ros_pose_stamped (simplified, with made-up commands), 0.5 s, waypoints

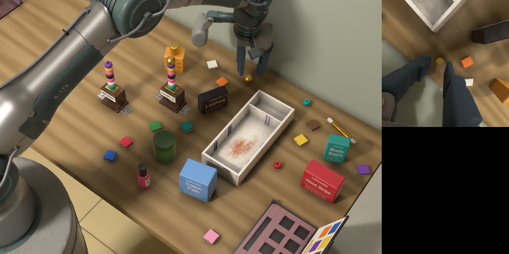R 730 -87 49, 1 0 -100, -57 82 -1, 32. Base. Camera -119 -652 1176, 44 39 -81, 66 -75 0
pose: {position: {x: 0.7305, y: -0.0865, z: 0.0492}, orientation: {x: -0.300, y: 0.954, z: -0.002, w: 0.002}}
gripper: {position: 0.0317}
base: {forward: 0.0000, left: 0.0000, turn_left: 0.000}

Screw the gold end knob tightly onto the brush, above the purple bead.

pose: {position: {x: 0.7328, y: -0.0898, z: 0.0116}, orientation: {x: -0.300, y: 0.954, z: -0.002, w: 0.002}}
base: {forward: 0.0001, left: 0.0002, turn_left: 0.000}
